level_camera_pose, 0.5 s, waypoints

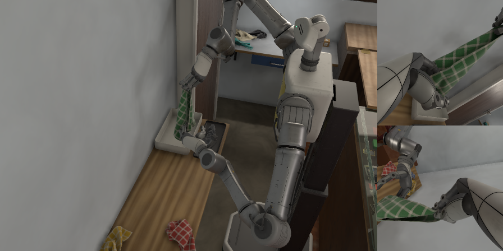R 0 789 1143, -64 77 7, -12 0 -99, 0, tips 18 46 135, 28 52 135, 7 53 137, -12 51 131. L 38 984 1115, 19 14 97, 98 0 -20, 44, tips 13 -20 134, 25 -80 135, 7 -80 135, -12 -81 132. Base. Camera 1371, 1 66 75, 100 -1 0
R500697536436577507488500401000t500500500i500500500m500500500r500500500 L509746529519514597598500480044t500500500i500500500m500500500r500500500 B500500500

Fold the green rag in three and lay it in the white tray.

Rt503527488i492486494m499490495 L508746529523514596597500477027t502492500i500510500m500510500r500512500
